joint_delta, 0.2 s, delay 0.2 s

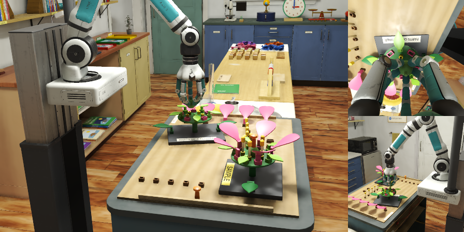R joints -12 15 125 -1 40 -127, 468 88 166, 0 -1 -100, -77 64 -1, 27, tips 0 -21 146, 20 -7 146, 12 17 147, -13 18 147, -20 -7 147. Torso joints 786. Base. Camera 770 -1396 634, -23 92 -33, 97 23 -3

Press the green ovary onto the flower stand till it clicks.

R463557477507466515486t500509495i489504494m492489493r508489493l512505493 B500500500
